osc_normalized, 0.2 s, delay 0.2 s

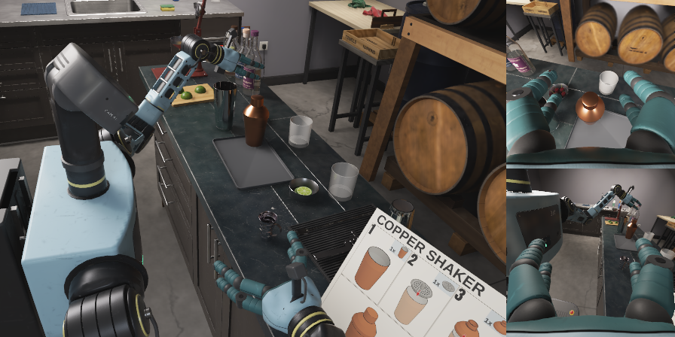R 306 -183 309, -19 98 -7, 98 20 10, 112, tips 19 -66 131, 19 66 131, -19 66 131, -19 -66 131. L 526 653 309, 84 33 -42, 36 -93 0, 84, tips 19 50 131, 19 -50 131, -19 -50 131, -19 51 131. Base. Camera 131 -642 812, 26 79 -55, 96 -28 6

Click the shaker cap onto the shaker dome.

[0.000, 0.000, 0.000, 0.000, 0.000, 0.000, -1.00, 0.000, 0.000, 0.000, 0.000, 0.000, 0.000, 0.000, 0.000, 0.000, 0.000, 0.000, 0.000, 0.000, 0.000, 0.000, 0.000, 0.000, 0.000, -0.51, 0.000, 0.000, 0.000, 0.000, 0.000, 0.000, 0.000, 0.000, 0.000, 0.000, 0.000, 0.000, 0.000, 0.000, 0.000]
